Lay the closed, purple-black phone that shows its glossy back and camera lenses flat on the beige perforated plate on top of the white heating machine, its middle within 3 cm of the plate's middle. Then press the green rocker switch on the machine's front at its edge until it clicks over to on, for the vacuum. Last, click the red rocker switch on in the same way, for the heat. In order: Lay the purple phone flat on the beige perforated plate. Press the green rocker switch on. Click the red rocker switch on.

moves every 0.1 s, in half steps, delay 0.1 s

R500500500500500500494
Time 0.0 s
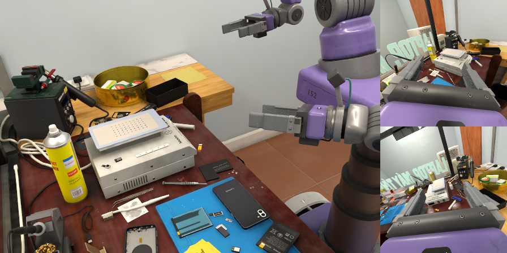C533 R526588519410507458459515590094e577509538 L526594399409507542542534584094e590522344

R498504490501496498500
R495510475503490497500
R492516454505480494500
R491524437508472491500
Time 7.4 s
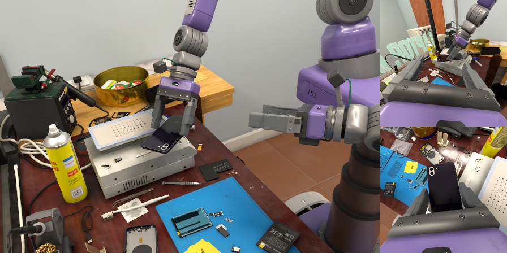C533 R473620429467578447416501554075e529517493 L526594399409507542542534584094e590521344

R430500551500538500500
R430502553499538502500
R430502553499536502500
R429502558500536500500
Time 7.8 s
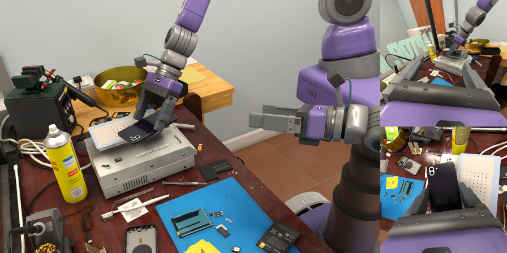C533 R458621441453578458434501576075e527523500 L526594399409507542542534584094e590522344

R432504552500536500500
R440520546502532501500
R452536538500526503500
R472538523499514502500
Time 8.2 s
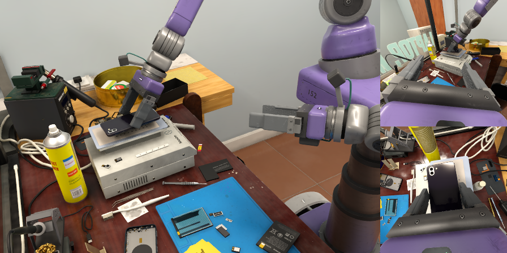C533 R444626452444578472456501590075e523530501 L526594399409507542542534584094e590521344

R491528508
R501512498
R503506497500500500500
hold
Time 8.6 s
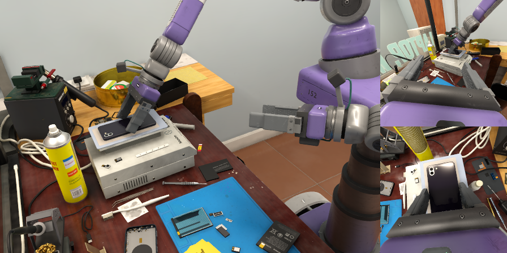C533 R444628452443578472456500590075e522534502 L527593399409507542542534584094e590521344

hold
R501506498498500499519
hold
hold
hold
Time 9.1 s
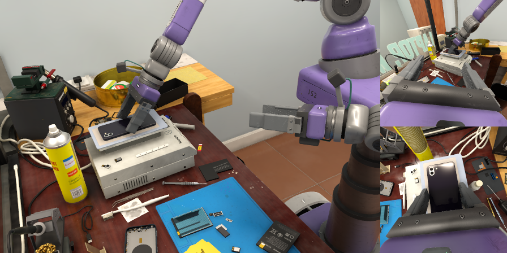C533 R444629452443578472456500590084e522534503 L527594399409507542542534584094e590522344

hold
hold
R503502500
R513490506
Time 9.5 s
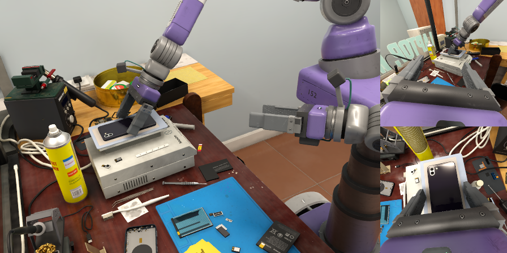C533 R444629452443578472456500590094e522534503 L527594399409507542542534584094e590522344

R525476511
R529466515
R528466514500500500500
R516480509
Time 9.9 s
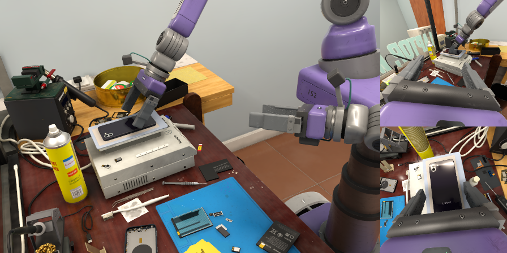C533 R450622455443578472456500590094e527528507 L527593399409507542542534584094e590521344

hold
hold
R516494512499498502477
R537488524498498506460
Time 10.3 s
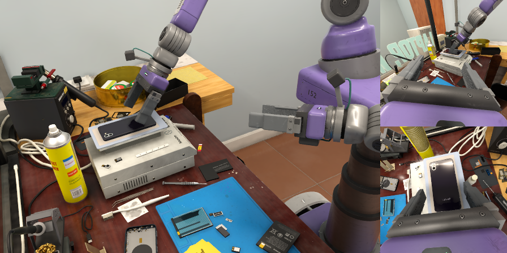C533 R452621456444577471455500589094e528527509 L526594399410507542542534584094e590522344

R561486539495498509460
R577488548494496510460
R586498553494496513500
R586512553494496513460
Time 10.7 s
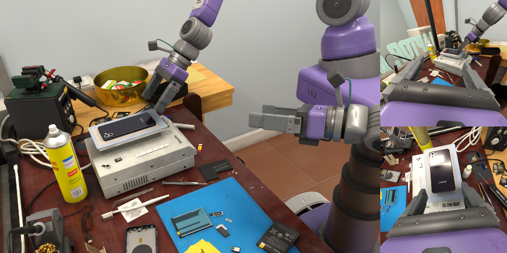C533 R467619466438572468453500588070e540530530 L526594399410507542542534584094e590521344

R583532551492498512460
R576552547494500510460
R564572539494502510460
R550584530494504510500
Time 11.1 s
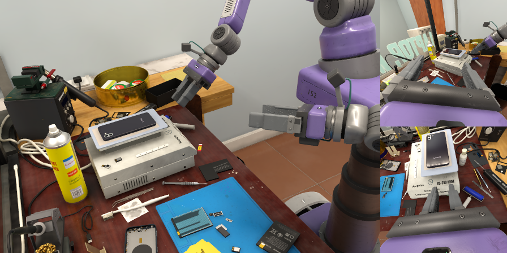C533 R485632477431563464454500589005e556548548 L527594399410507542542534584094e590521344

R533594520494504510500
R516598512495502509500
R506582502498502506500
R500556500499502504500
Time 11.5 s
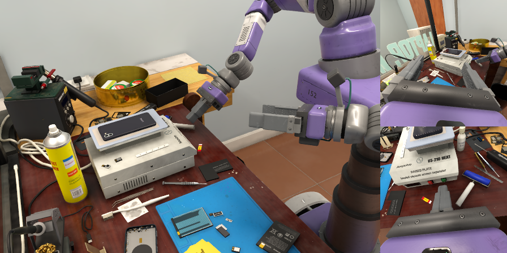C533 R488649479427558464456500590000e566575553 L527594399410507542542534584094e590521344

R498528499
R500510500
hold
hold
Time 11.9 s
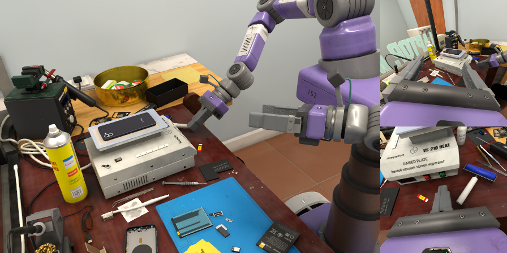C533 R488653478427558464456500590000e567580552 L527594399409507542542534584094e590521344

R490504496
R478508492
R468514485
R465516483
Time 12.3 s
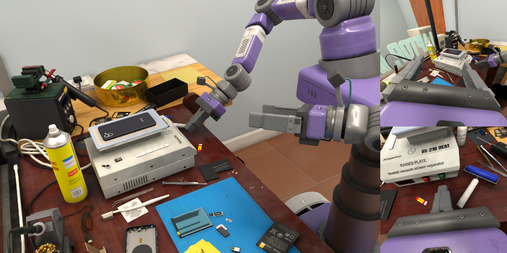C533 R484654477427558464456500590000e563581550 L526594399409507542542534584094e590521344

R468512485
R475504489
R484498491
R490494494
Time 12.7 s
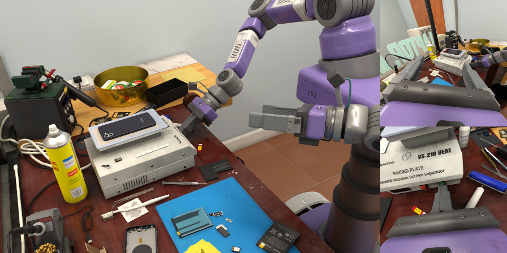C533 R479656474427558464456500590000e558583548 L527594399409507542542534584094e590521344

R488494495
R488496495
R488498495
R491500495
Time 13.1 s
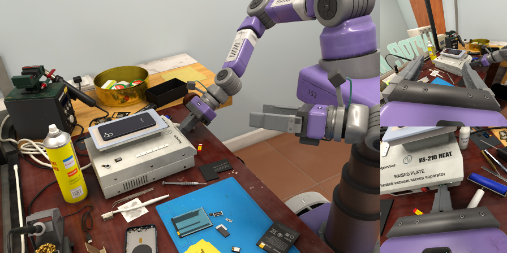C533 R478655474427558464456500590000e558582547 L527593399409507542542534584094e590521344

R504500501
R522500505
R546502492
R558500473
